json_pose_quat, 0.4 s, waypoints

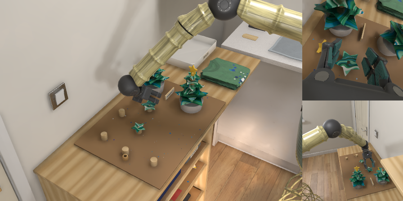R 837 -3 89, 3 -68 -73, -100 -4 0, 64. Camera 98 1034 1151, 44 -62 -65, -83 -56 -3
{"arm": {"position": [0.837, -0.003, 0.089], "rotation": [0.253, 0.671, -0.644, 0.266], "gripper": 0.064}}

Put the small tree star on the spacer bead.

{"arm": {"position": [0.838, -0.016, 0.055]}}
